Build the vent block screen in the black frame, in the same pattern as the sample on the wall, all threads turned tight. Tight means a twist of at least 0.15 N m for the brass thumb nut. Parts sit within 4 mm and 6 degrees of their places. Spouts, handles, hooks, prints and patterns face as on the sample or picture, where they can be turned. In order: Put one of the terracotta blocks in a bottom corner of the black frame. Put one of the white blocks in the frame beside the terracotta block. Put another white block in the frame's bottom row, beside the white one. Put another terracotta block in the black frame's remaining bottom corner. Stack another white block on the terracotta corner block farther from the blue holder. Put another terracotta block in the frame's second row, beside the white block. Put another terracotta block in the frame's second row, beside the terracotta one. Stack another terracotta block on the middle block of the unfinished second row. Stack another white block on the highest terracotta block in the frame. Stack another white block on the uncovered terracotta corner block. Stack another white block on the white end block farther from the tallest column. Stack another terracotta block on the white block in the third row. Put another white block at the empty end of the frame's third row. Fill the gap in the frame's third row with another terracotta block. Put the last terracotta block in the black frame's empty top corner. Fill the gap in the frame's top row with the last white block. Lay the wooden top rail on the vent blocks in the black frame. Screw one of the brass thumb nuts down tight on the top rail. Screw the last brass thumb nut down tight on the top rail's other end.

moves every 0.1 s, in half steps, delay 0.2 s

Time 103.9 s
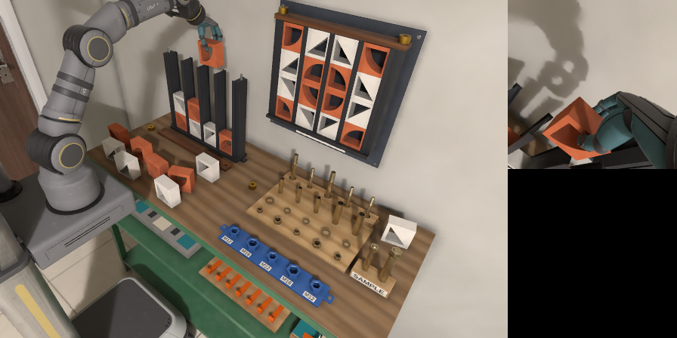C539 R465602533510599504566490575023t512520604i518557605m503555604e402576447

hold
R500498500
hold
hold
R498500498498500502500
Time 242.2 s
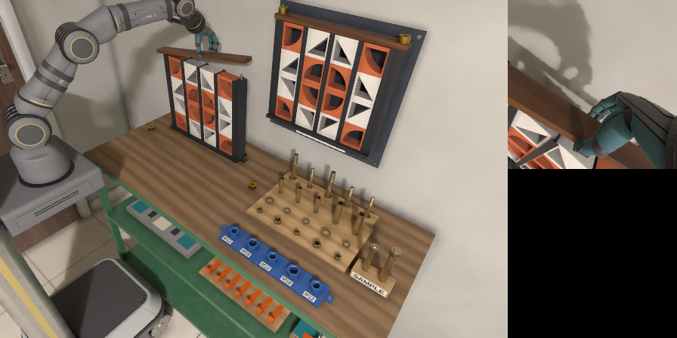C539 R460610537499600507562496578039t513512605i517563605m503565605e386580465

R502506502498488498500
R504510503496484497500
R504512503496484497500
R502514502497484496500
R502514502497486496500t501523495
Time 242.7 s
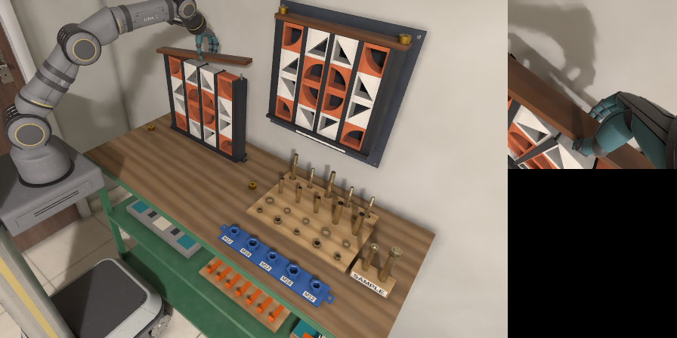C539 R461611538500600505555496583039t515512605i517563605m503564605e388582465

R500512502498488498500
R500514500
R500514500500496500500
R500514498t499522495
R500514498
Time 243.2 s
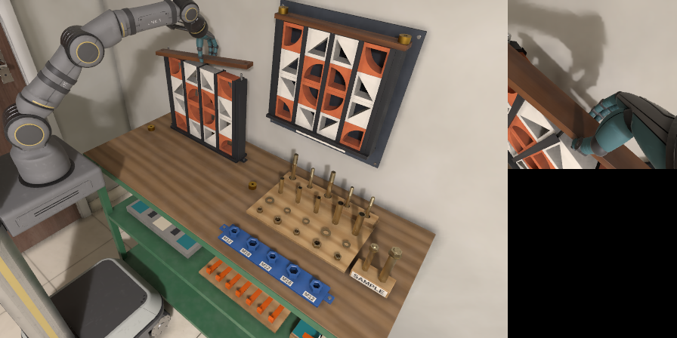C539 R461614538501600504549496587039t516512605i517563605m503564605e389583465

R500514500
R500514500t498522495i500487497
R500512500
R500510500
R500508498
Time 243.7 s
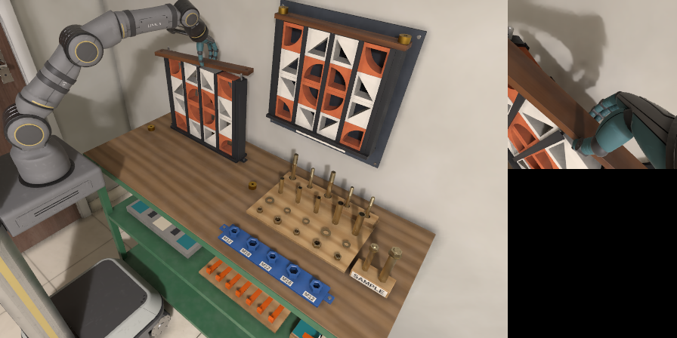C539 R461617538501600504549496587039t514512605i517563605m503564606e389582464

hold
hold
R500500500
R500500500498498500500
hold
hold
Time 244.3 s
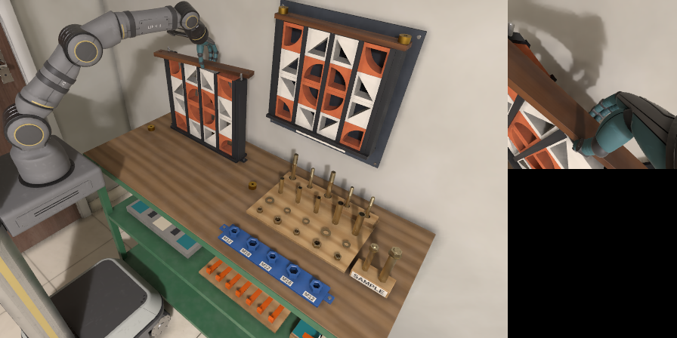C539 R461619538501600504549496587039t514512605i517563605m503564606e389582464

hold
Rt499514498i500493499m500495499
Rt500502500i500499500m500499500
Rt500499500i500501500m500501500
Rt500499500i500502500m500501500
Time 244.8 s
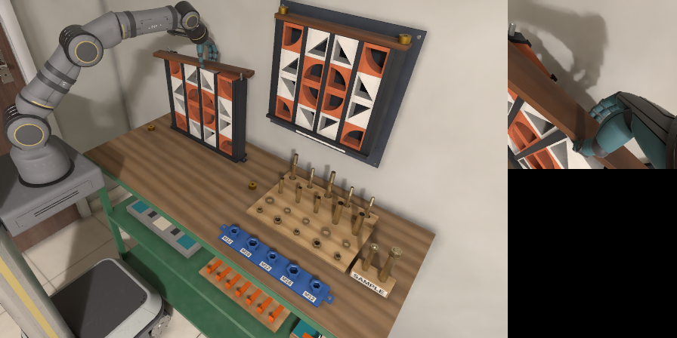C539 R461619538502600503548497588040t513511605i517563605m503565606e389582464

Rt500499500i500502500m500502500
Rt500498500i500503500m500503500
Rt500495500i500507500m500506500
Rt500497500
hold
hold
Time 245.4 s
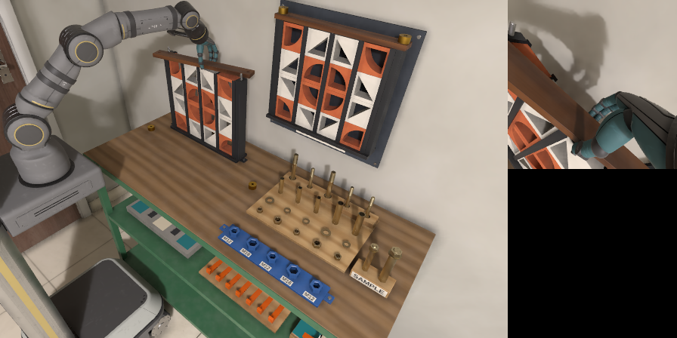C539 R461619538502600503548497588051t513507605i517569605m503570606e389582464

R500500500t500501500m500500499
R494500503
R487500506500496500500
R481498510500494500500
R479498509500492500500
R481498510
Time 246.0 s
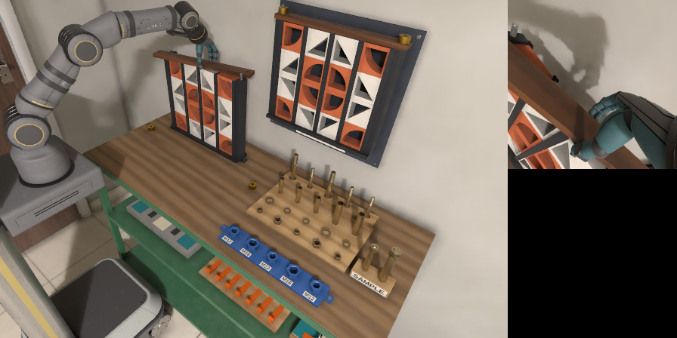C539 R459619539502600503547497588053t513507605i517572605m503572605e388582464

R485498506500494500500
R491498505
hold
hold
hold
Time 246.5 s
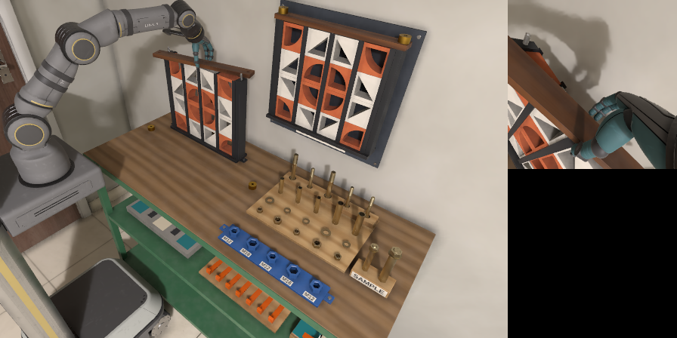C539 R456619540502600503543497590053t513507605i517572605m503572605e387581464

Ri500498500m500498500
Rt500504500i500495500m500495500
hold
Ri500495500m500495500
Rt500498500i500495500m500495500
Ri500495500m500495500
Ri500495500m500498500
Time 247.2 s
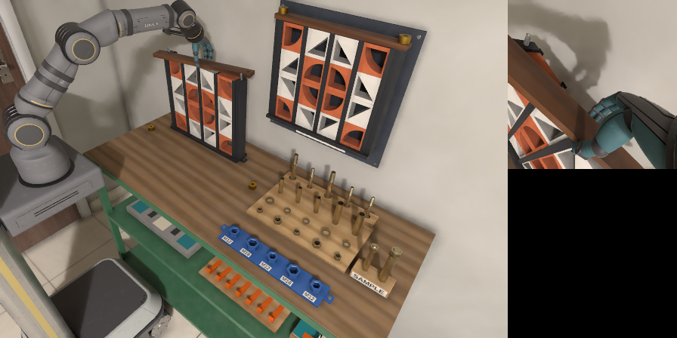C539 R456619540501600503543497590044t513509605i517565605m503565605e387581464

Ri500495500m500501500
Ri500495500
Rt500506499i500496499m500498499
Rt501515499i500493498m500494499
Rt501523497i500489497m501492499
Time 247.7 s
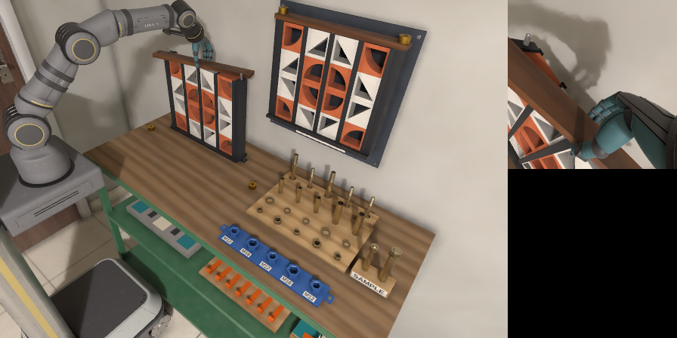C539 R456619540501600503543497590043t513507605i517560606m503564605e387581464

Rt501521497i500488497
Rt501522496i500485496m500492498
hold
Ri499485496
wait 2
R500494498
R500490498
R500480498
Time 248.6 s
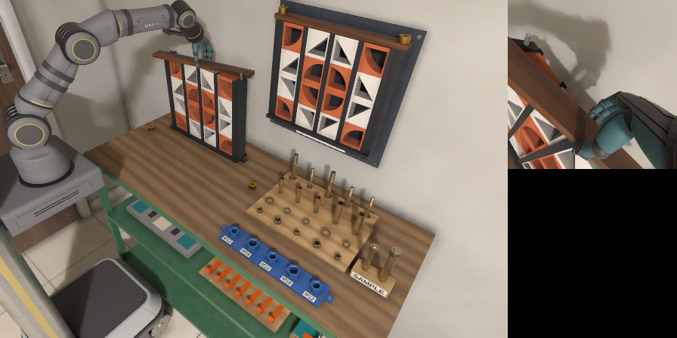C539 R456619540501600503543497590039t513509604i518560605m503561605e387581464

R500474500
R500470500502504500500
R500466500502506500500
R500468500500512500500
R500470500500514500500
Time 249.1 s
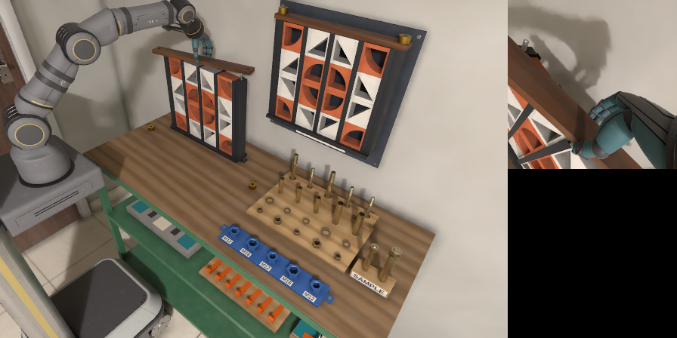C539 R456614540501600503545496589039t513509604i517560605m503561605e387581464

R502478500500520500500
R502484498500522500500
R502490498500522500500
R500496500500520500500
R500500500500516500500
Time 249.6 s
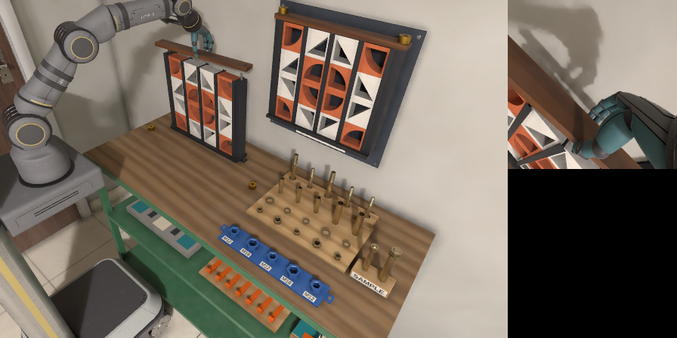C539 R456610540502600503555497583039t513509604i517560605m503561605e385580465

R500500500500512500500
hold
hold
hold
hold
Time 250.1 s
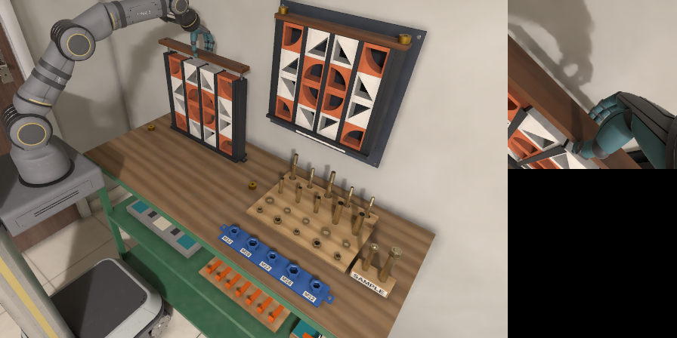C539 R456610540502600503562497578039t513509604i517560605m503561605e384579466

R502500500500502498500
R502502502501506496500
R504504503501508494500
R502508502
R502512500
R500514500
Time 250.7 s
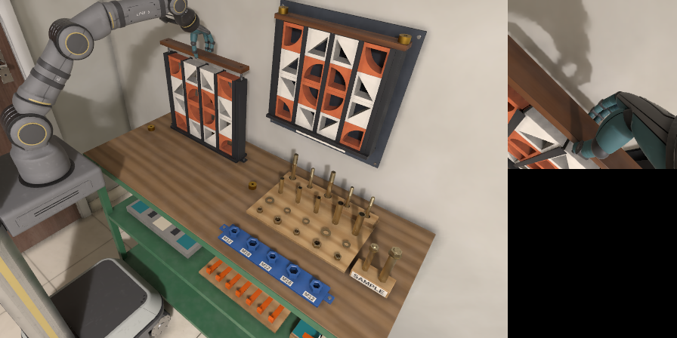C539 R457611541504600503564495576039t513509604i517560605m503561605e382578466

R500512498
R500512498
R500512498
R500514500
R500514500
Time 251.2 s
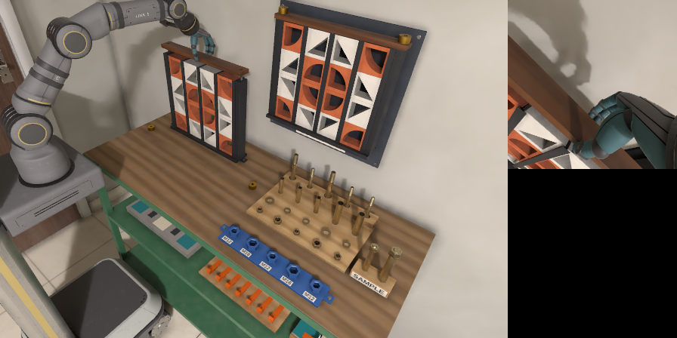C539 R457614541505600503565495576039t513509604i517560605m503561605e382578466

R500514500
R500514500
R500512500t502522496m501491497
R500512498
R500510498
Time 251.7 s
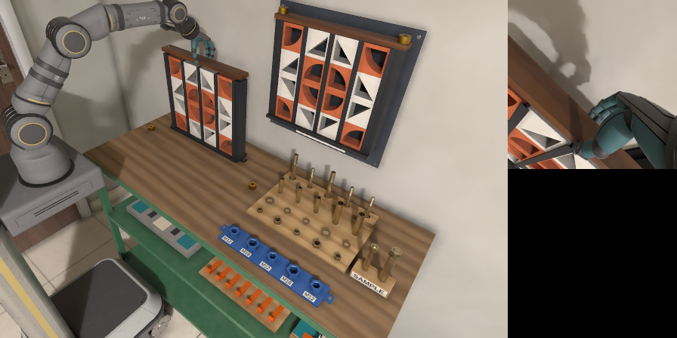C539 R457617541505600503565494576039t513509604i517560605m503561605e381578465

R500508498
R502506500
hold
hold
R500500498t502520497i500487497m500492498
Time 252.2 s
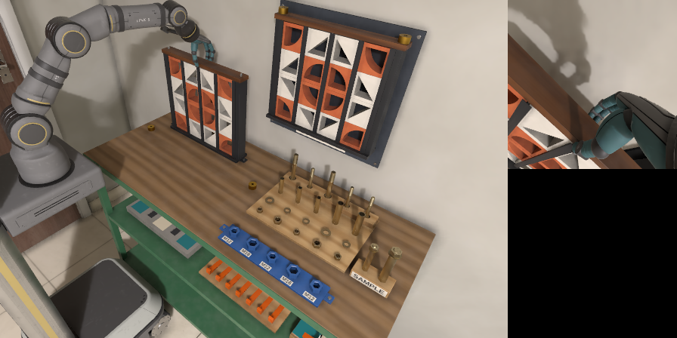C539 R457619541505600503565494576039t513509604i518560605m504561605e381577465

R500498498t501509499i500494499m500497499
Rt500499500i499500500m500501500
R500494500i500501500
R500480498t500499500i500502500m500502500
R497466494t500499500i500502500m500502500
R484462480t500497500i500504500m500504500
R471470462t500495500i500510500m500509500
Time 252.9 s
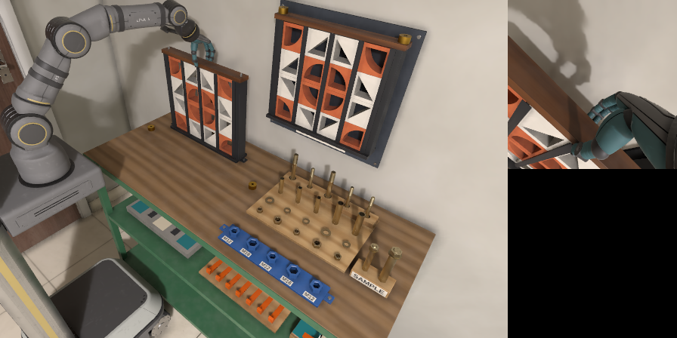C539 R457617541505600503565495576043t513507604i518562605m504563605e381577465

R453484439t500498500
R441492424t500501500
R437504427500500502500t499503500
R439516444
R435540471500498502500
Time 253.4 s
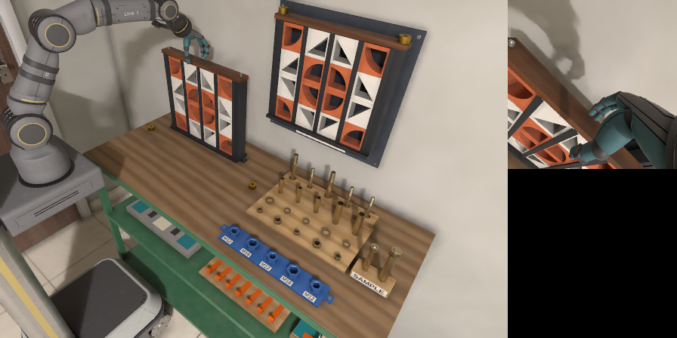C539 R449613531505600503565494576055t513504604i518572605m504572605e371569455

R430564497
R421588518498496502500
R417602534
R416610543497496504500
R417614550497496504500
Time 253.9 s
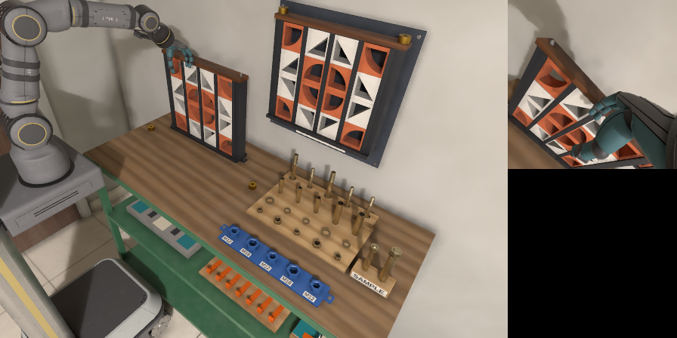C539 R435623528504600503564495577054t512506604i518572605m504572605e363565450

R419616552497494504500
R420616554
R422616556500494502500
R424616557500494502500
R426618557
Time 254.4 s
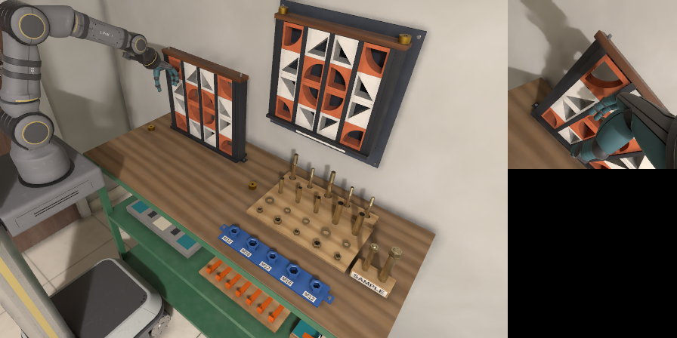C539 R419646538502600502562497579054t512506604i518572605m504572605e364567457

R426618557498496502500
R428618557498496502500
R430618557500496502500
R434616556500496502500
R441612553500496502500
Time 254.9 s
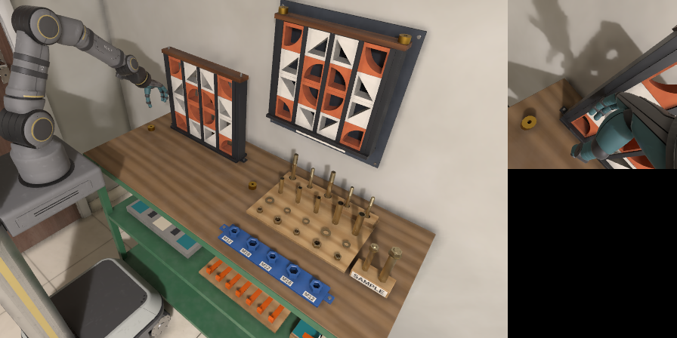C539 R404670549501600501559499581054t512506604i518572605m504572605e360575475

R452596542
R466578530
R482548516500498500500
hold
hold
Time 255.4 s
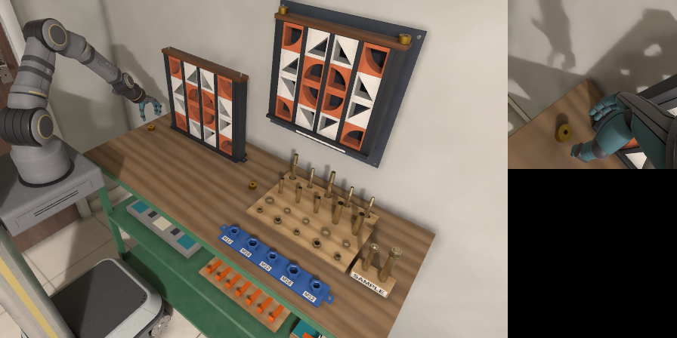C539 R393689558500600500558500582054t512506604i518572605m504572605e354587488

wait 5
R502498500
hold
hold
R502500500
hold
hold
R502522498t500503500i500497500m500497500
R502544498t500505500i500495500m500495500
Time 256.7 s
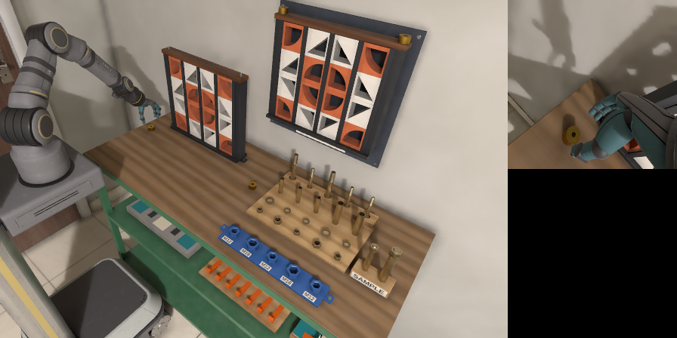C539 R393691559500600500557500582054t512506604i518572605m504572605e354588489

R502560498t500505500
R502558498t500505500i500495500m500495500
R502542498t500504500i500495500m500495500
Rt500504500i500495500m500495500
Rt500504500i500495500m500495500
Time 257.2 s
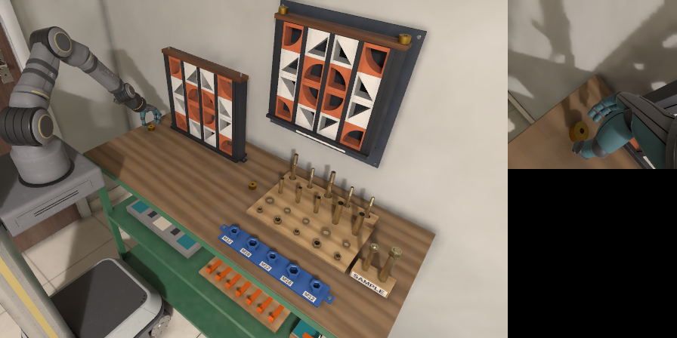C539 R393700559500600500557500582042t513512604i518566605m504566605e353594493

Rt500504500i500495500m500495500
Rt500504500i500495500m500495500
Rt500504500i500495500m500495500
Rt500504500i500494500m500495500
Rt500505500i500494500m500495500
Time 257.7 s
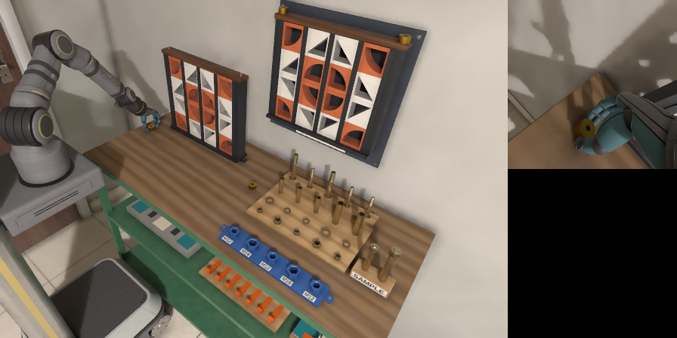C539 R393702559500600500557500582029t513517604i518559605m504558605e353595494

Rt500499500i500499500m500495500
Rt500499500m500495500
Rt500505499i500495499m500500499
Rt501512498i500492498m500500499
Rt501514497i500492498m500500499
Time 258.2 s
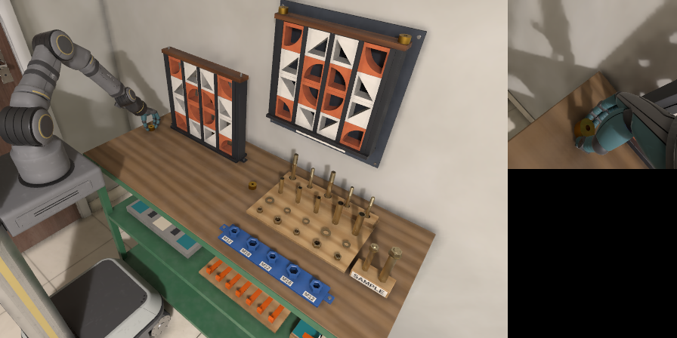C539 R393702559500600500557500582025t513517605i518556606m504552606e353595494

Rm500498500
R500486500t501511498i499492498
R500462500t501511498i499491498m500497499
R500428498
R503394494i499490497
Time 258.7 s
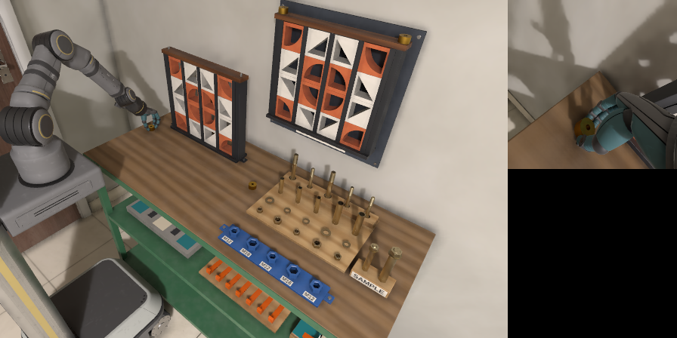C539 R393701559500600500557500582022t512520604i518555606m504553605e353594493

R505370493500498500500t501513497
R506356489500496500500t502514497i499489497m500497499
R506352485500492500500t502515497
R509350481500488500500
R511350479500486500500i500488496
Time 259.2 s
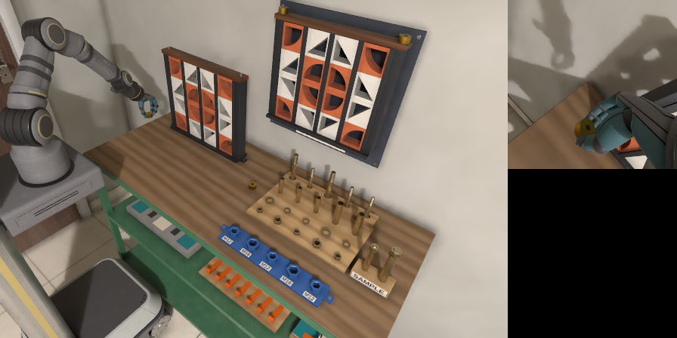C539 R393679558500600500556500583022t512520605i517555606m503553605e356579480

R515350480500484500500t501514496
R516350482500484500500
R520350483500482500500
R524350485500482502500
R530352488500482502500
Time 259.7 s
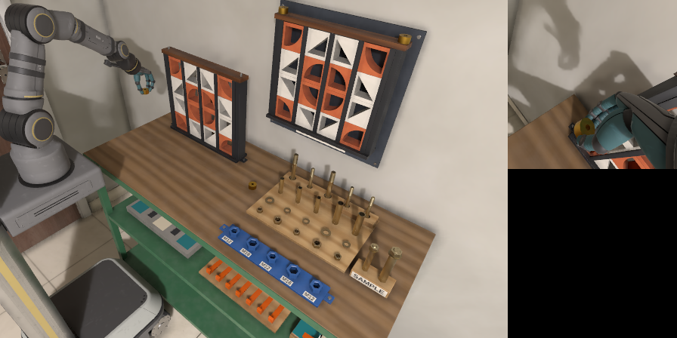C539 R396650554500600501548499588022t512520604i518554606m503553605e360568462

R537356495500482502500
R546362504500484500500
R556378517500486500500
R564400533500488500500
R570428550500490500500
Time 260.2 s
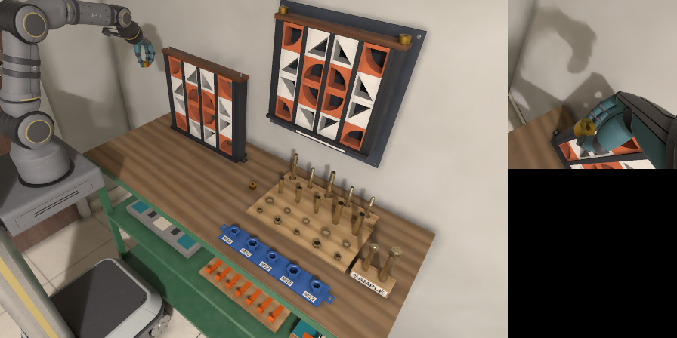C539 R402621553500600500537500593022t512520604i518554606m503553605e362567458

R576458564500492500500
R572482568
R562500565
R544506548
R526504530
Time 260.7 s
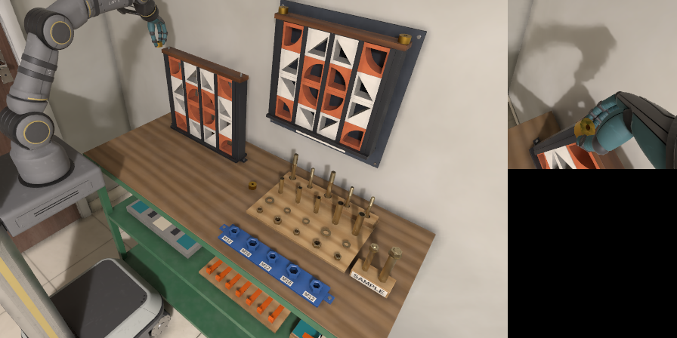C539 R416610564500600500531501595021t512520604i518554606m503553605e374578472

R513502512
hold
hold
hold
R500500500
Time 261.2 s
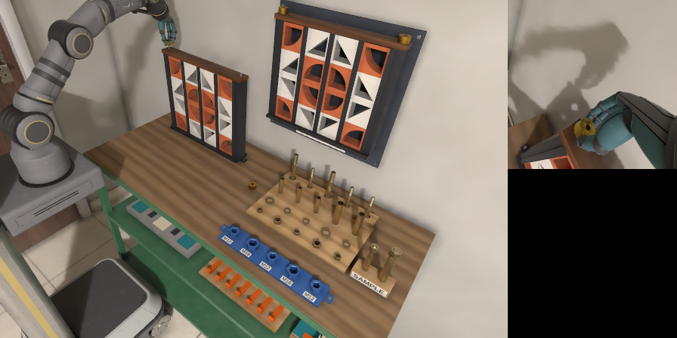C539 R420611568500600500532500595021t512520604i518554606m503553605e376583477

R502504500
R502508500
R502510500
R500510498
R500508498
R500506498
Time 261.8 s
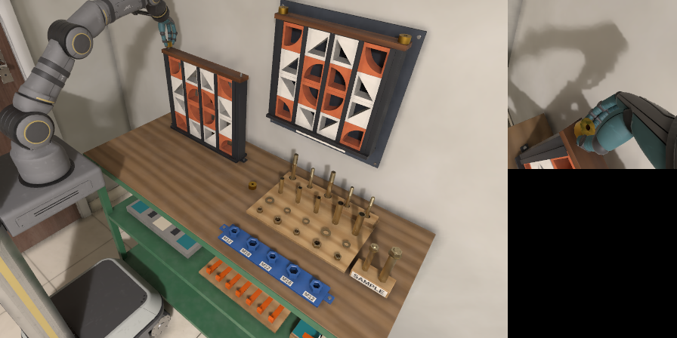C539 R420613569500600500532500595021t512520604i518554606m503553605e376582477

R500504500500502500500
R502504498500516500500
R500502498500532500500
R502502498500544500500
R502502498500550500500
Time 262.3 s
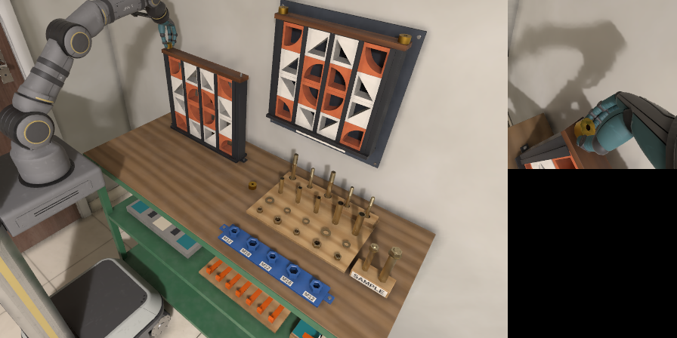C539 R420613569500600500538500593021t512520604i518554606m503553605e375581476

R502502498500552500500t503515497
R502502498500554500500
R502502498500554500500
R502502498500554500500
R502502498500554500500
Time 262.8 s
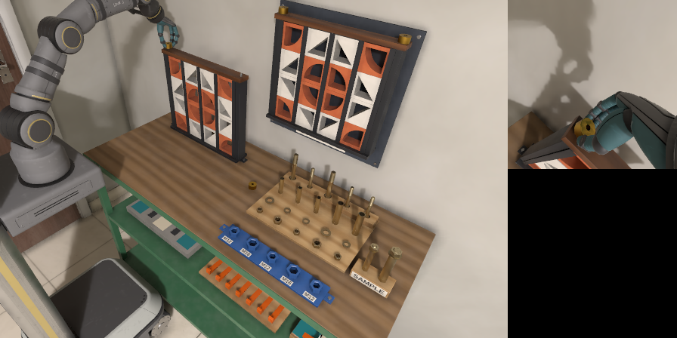C539 R420614568500600501567500574021t512520605i518554606m503553605e369581478

R500502498498552500500
R500502500498552500500
R500502500498550500500
R500502500500538500500
hold
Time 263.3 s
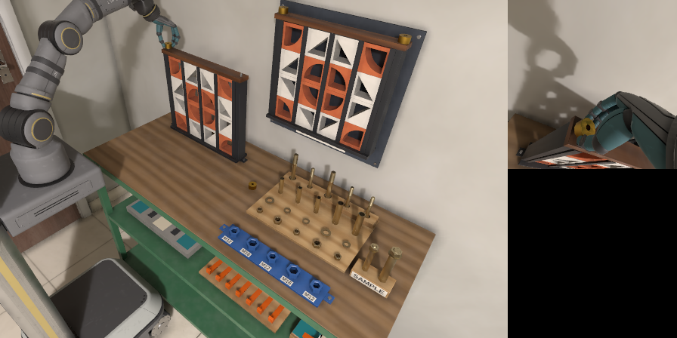C539 R421614568500600500589500546021t512520605i518554606m503553605e367585484

Rt504515497
hold
R502502500
hold
hold
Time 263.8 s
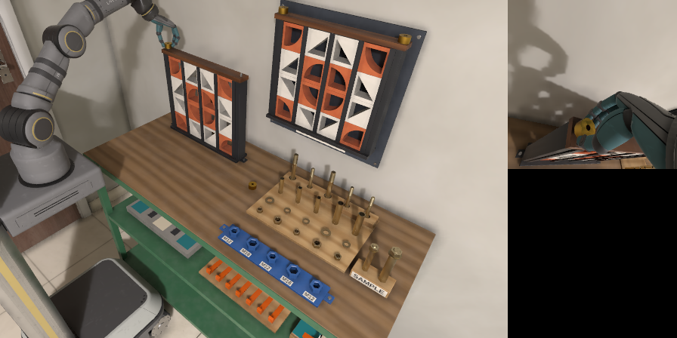C539 R420614568500600500593500537021t512519605i518554606m503553605e367588487

R500500502t502508498i499494498m500499499
R499500504t500501500i500500501m500500501
R497500504t500499500i500501500m500501500
R496502503t500499500i500501500m500502500
R494502501t501498500i500502499m500502499
R493500493t501497500i500503500m500502500
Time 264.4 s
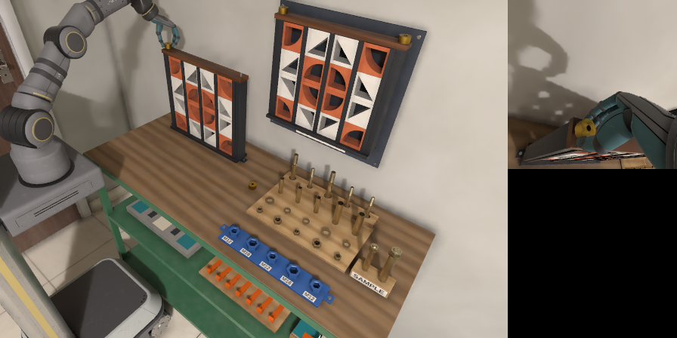C539 R420614569500600500593500537025t511518605i518556606m503555605e367588487

R494498469500496500500t501493500i500510500m500510500
R489498442500492500500t501496500i500511499m500511500
R476500434500490500500i500509499
R459500444500490500500i499503499m500502500
R444502483500488500500t500501500i499500499
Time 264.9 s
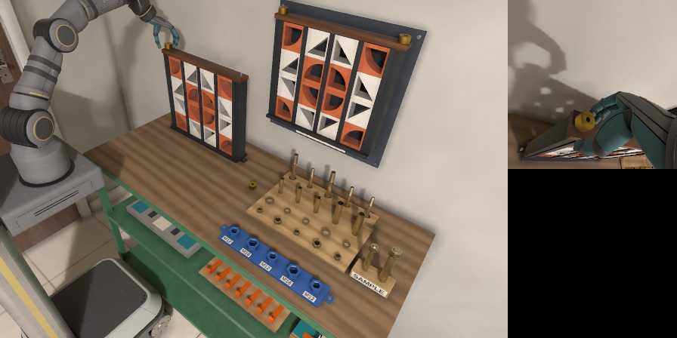C539 R418614563500600500592500540043t513513605i518569605m503566605e362579479

R439502518500488500500i500498499
R451500552500488502500i501496500
R468500574500486502500i501497501
R505504573498488500500i501500501
R535508557498486500500i501499501
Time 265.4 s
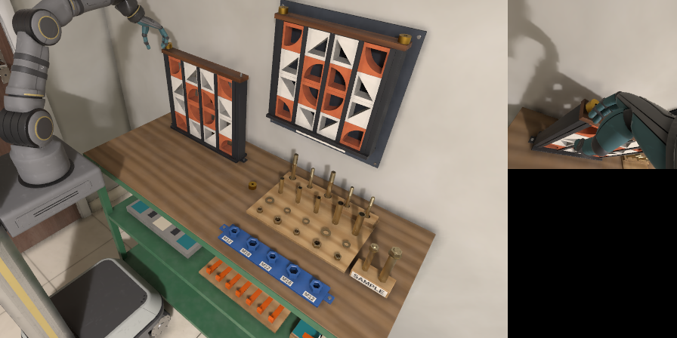C539 R408613564500600501589499546037t513513605i517567605m502560604e359577477

R560510518500488502500i501499500m501506501
R573508481500488502500m501507501
R564500446500488502500
R546500423500488500500
R510498425500488500500
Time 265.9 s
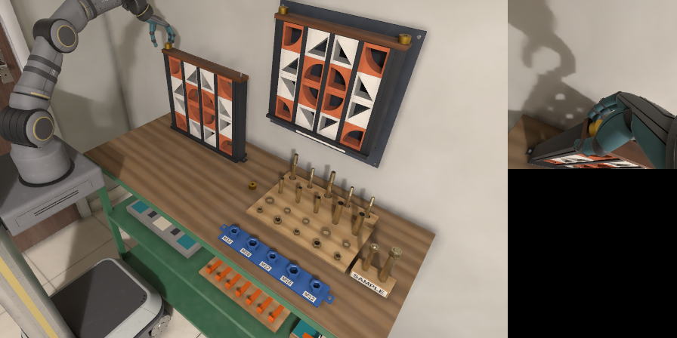C539 R417614569500600500584500554041t513514605i518565605m505569605e365581481

R476500438500490500500i499497500m499497500
R449500471500490500500i499495500
R435500506500488500500i500495500
R442502541500488500500
R457502565500488502500i501498500
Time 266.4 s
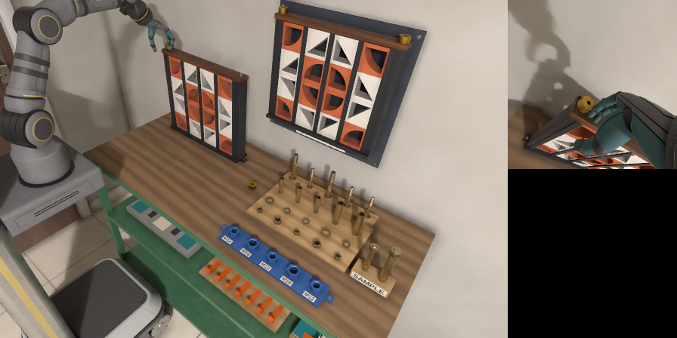C539 R413614558501600500580499560039t513514605i517565605m503566605e361572470

R491504571500488502500i501500500
R524506564500486502500i500501500m501507501
R558508532498486502500i500502500m501508501
R575506494500488502500m501507501
R572500457500488500500m500505501
